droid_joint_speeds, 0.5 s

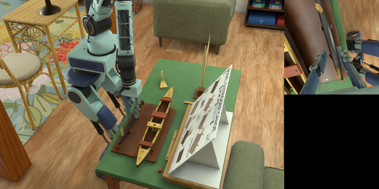R joints 25 32 -21 132 32 21 17, 285 -246 75, 1 -1 -100, -100 0 -1, 33. Torso joints 336. Base. Camera 720 -1133 1001, -30 71 -64, 94 35 -6

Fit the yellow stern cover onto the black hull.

[-0.76, -0.21, -0.30, -0.09, -0.23, 0.32, 0.76, 0.76, 0.000, 0.000, 0.000, 0.000]
